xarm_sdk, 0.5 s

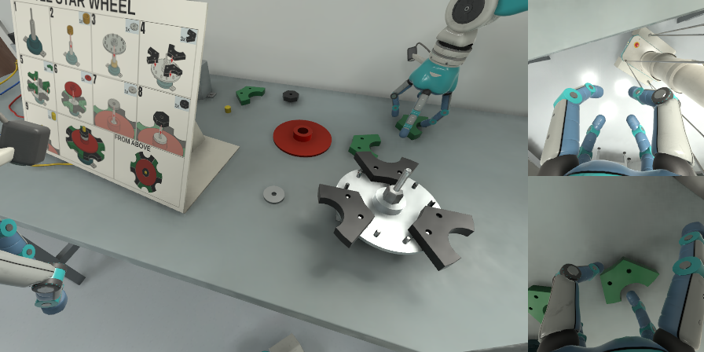R 395 -563 28, 5 2 -100, -89 -46 -5, 49, tips 0 -31 123, 96 0 108, 0 31 123, -92 0 112. L 281 114 129, 0 0 -100, -25 -97 0, 50, tips 0 31 123, 32 0 123, 0 -32 123, -31 0 123. Base. Head -29 47. Camera 146 -38 330, 60 -33 -73, -48 -88 0
right.set_servo_cartesian([395.1, -562.9, 27.7, -177.0, 0.0, -62.8])
right.set_gripper_position(333)
right.move_thumb(0.0, -31.4, 123.5)
right.move_index(95.9, 0.0, 108.5)
right.move_middle(0.0, 31.4, 122.6)
right.move_ring(-92.0, 0.0, 112.2)
left.set_servo_cartesian([280.5, 114.3, 129.0, -179.8, 0.1, -14.3])
left.set_gripper_position(335)
left.move_thumb(0.0, 31.5, 122.8)
left.move_index(31.9, 0.0, 122.9)
left.move_middle(0.0, -31.6, 122.7)
left.move_ring(-31.5, 0.0, 122.9)
base.move(0.0, 0.0, 0.0)
head.move(-28.7, 46.9)

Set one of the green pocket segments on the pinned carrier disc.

right.set_servo_cartesian([395.0, -563.1, 12.9, -177.1, 0.0, -63.3])
right.set_gripper_position(334)
right.move_index(95.6, 0.0, 108.8)
right.move_middle(0.0, 31.4, 122.3)
right.move_ring(-95.9, 0.0, 108.3)
left.set_servo_cartesian([280.7, 114.2, 129.0, -179.8, 0.1, -14.3])
left.set_gripper_position(336)
left.move_thumb(0.0, 31.0, 122.7)
left.move_index(32.0, 0.0, 122.8)
left.move_middle(0.0, -30.9, 122.6)
left.move_ring(-31.6, 0.0, 122.8)
